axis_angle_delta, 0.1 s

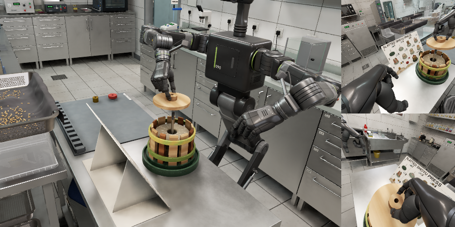R 497 104 300, -20 32 -93, 86 51 -1, 22, tips 15 21 124, 16 72 125, 6 44 63, -10 42 55, -22 42 51. L 481 462 292, -18 -39 -91, -91 42 0, 43, tips 15 -7 124, 15 -87 125, 6 -44 74, -10 -40 66, -22 -39 60. Base. Camera 1166 912 741, -57 -69 -45, -78 62 5

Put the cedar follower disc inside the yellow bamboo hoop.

right position: 0.4 2.0 -1.1; rotation: 0.65 -0.69 -0.33 0.5; gripper: 0.7; thumb: 0.3 2.2 -0.5; index: 0.2 -2.1 -0.6; middle: 0.0 0.0 0.0; ring: 0.0 0.0 0.0; little: 0.0 0.0 0.0
left position: 0.0 0.0 0.0; rotation: 0.81 -0.54 0.22 0.1; gripper: 4.3; thumb: 0.0 0.0 0.0; middle: 0.0 0.0 0.0; ring: 0.0 0.0 -0.1; little: 0.0 0.0 0.0
base: 0.0 0.0 0.0
